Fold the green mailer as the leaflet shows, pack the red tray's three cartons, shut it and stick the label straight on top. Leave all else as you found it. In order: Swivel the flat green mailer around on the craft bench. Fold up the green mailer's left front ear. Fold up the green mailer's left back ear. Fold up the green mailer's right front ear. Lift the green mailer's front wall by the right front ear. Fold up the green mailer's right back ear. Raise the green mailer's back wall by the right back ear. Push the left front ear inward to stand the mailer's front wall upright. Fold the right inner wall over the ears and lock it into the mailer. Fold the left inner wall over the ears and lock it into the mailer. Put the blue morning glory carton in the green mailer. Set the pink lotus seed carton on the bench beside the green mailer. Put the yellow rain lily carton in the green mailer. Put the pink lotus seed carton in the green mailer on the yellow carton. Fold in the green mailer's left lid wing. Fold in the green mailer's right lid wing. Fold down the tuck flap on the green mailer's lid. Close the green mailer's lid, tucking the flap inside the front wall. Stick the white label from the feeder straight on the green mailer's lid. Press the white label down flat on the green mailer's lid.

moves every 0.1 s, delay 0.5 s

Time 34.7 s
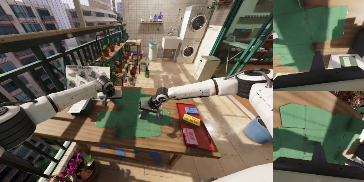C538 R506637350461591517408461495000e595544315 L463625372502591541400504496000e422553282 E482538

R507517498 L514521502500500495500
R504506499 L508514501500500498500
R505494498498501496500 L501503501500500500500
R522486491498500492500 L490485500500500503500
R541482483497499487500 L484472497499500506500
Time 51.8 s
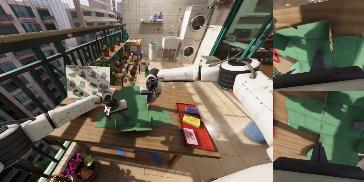C538 R521626376497596528400498496002e583537320 L485638350536591520407538497000e416566277 E482538

R499515474496498498500e498501501
R498518473e498503501
R498522472
R498525472
R498528475 L498521498
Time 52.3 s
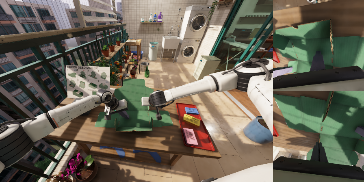C538 R522624369496577563400498497002e591537316 L485638349536591519407537497000e416566277 E482538

R499527480490496498500
hold
L497512499
L496499500498500502511
R499520494 L495480497496494501500
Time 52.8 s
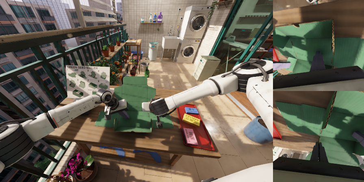C538 R522624362497574567400498498003e590539317 L485637349536591519407537497000e417566277 E482538

L495461491492485498524
L496454487489477496500
L494459484486472496535
L491469484485467495500
L489482484485463494515
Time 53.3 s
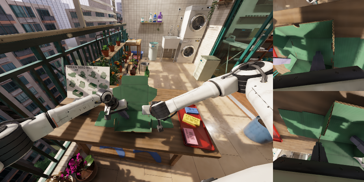C538 R522626358497576565400498497002e590539317 L485636349535592519407536497000e416565277 E482538

L488492485484460493500
L488497485484460493514
L487500485484460493500
L486502486484460493504
L485509490487468495500
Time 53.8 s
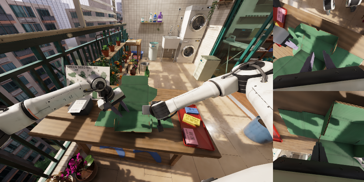C538 R522626358497576565400498498002e590539317 L481615341533593516421537450039e408555275 E482538

L485520497492479497500
L489520501496489498500
L494511502
L498504502499500500500
hold
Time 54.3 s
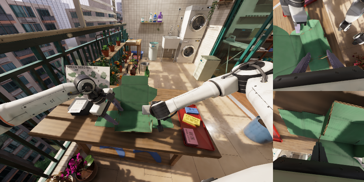C538 R522626358497576565400498498002e590539317 L474612332534593515483522404072e398554269 E482538

R499520494493497498504
hold
hold
hold
R499518496493497499504
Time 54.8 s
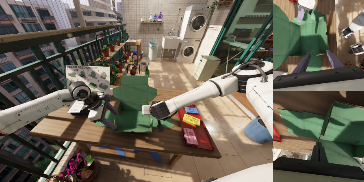C538 R522626358497576565400498498002e590539317 L470618330534593515504514401072e395557266 E482538

R499517497
R500516496495499499500
R500516495496500499500
R500516494496501500500
R501515494495501500500 L500501501
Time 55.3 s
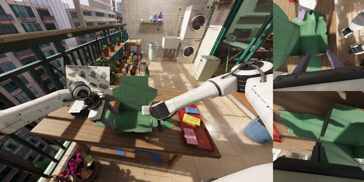C538 R522627357497577564400499497003e590539317 L470618330534593515503514401072e395557266 E482538

R502515494495501500500
R502514493495502500500
R503513493
R503512493495502499500
hold
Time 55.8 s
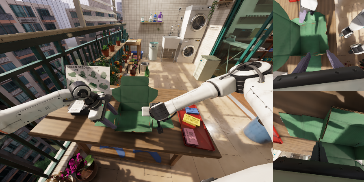C538 R522628355498577564400499499003e589540317 L470618330534593514503514401072e395557266 E482538

hold
hold
L500503507500504500500
L499506513500507500500
L500504517500505500500
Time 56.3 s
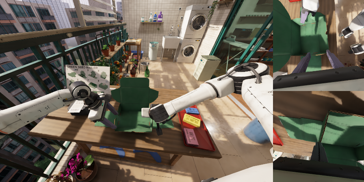C538 R522630354500578563400499501002e588541317 L470618330534593514503514401072e395557266 E482538

L501501519500502500500
L501503521
L501506521
L501510520
L500514519500500501516
